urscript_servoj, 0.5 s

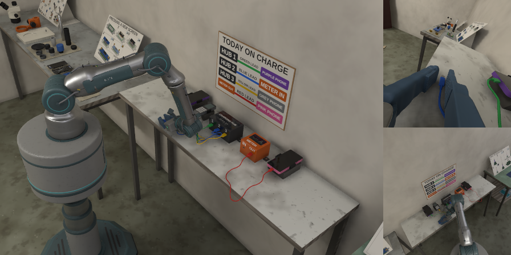R joints 12 67 96 61 77 8, 508 115 870, -20 92 -35, 96 25 13, 19. Torso joints 255. Base. Camera -6 -1445 2024, 31 74 -59, 92 -38 1
servoj([0.2109, 1.1634, 1.6829, 1.0707, 1.3478, 0.1373])
rq_move(200)
set_torso([0.255])
set_base([0.000, 0.000, 0.0000])

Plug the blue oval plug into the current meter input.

servoj([0.2096, 1.1635, 1.6928, 1.0730, 1.3358, 0.1257])
rq_move(226)
set_base([0.000, 0.000, 0.0001])
